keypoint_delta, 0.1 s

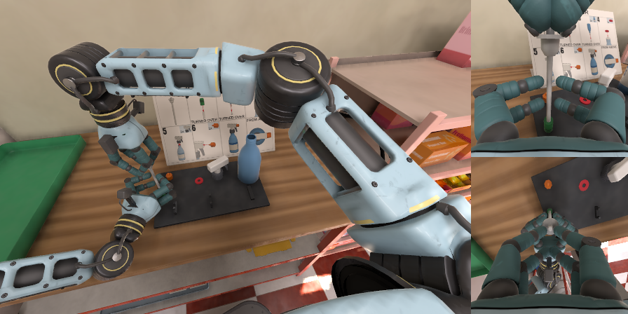R -227 326 294, 0 100 2, 100 0 -9, 9, tips 19 -11 131, 19 14 131, -19 6 130, -19 -6 130. L -222 409 329, 12 0 99, 99 0 -12, 14, tips 19 15 109, 19 -15 109, -19 -15 109, -19 15 109. Head -25 45. Camera 503, 0 71 70, 100 0 0

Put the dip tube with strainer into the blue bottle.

R500502501509500496492500498t500513494i500479491m500486493r500514493 L500500496504500500495500501t500504500i500495500m500495500r500505500
